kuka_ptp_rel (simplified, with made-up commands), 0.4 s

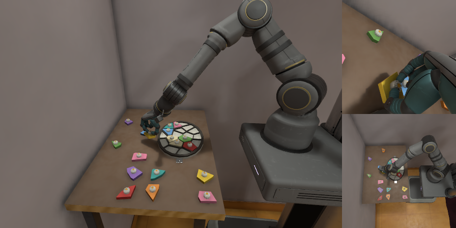R joints 40 36 42 115 83 -33 -77, 527 -55 898, 1 0 -100, 88 -48 1, 6, tips 15 25 90, 16 50 92, 5 36 58. Torso joints 578. Base. Camera 383 513 1289, 9 -88 -47, -99 -10 -1

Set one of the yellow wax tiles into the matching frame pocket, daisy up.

PTP_REL {A1 -0.04, A2 -5.10, A3 -0.78, A4 6.49, A5 9.36, A6 -11.79, A7 16.92}
GRIP(3.2)
